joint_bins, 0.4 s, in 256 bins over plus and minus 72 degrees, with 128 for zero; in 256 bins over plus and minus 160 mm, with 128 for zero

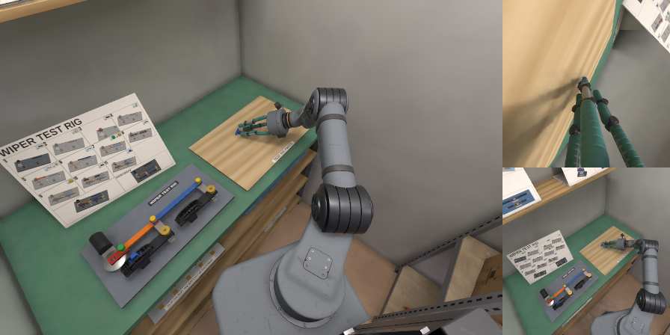R joints 51 -28 71 75 65 71 50, 724 -85 40, 53 72 -45, -56 70 45, 28. Torso joints 746. Camera 9 143 732, 57 -21 -79, -35 -94 0

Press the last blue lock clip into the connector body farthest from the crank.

125 128 131 126 131 127 128 0 128
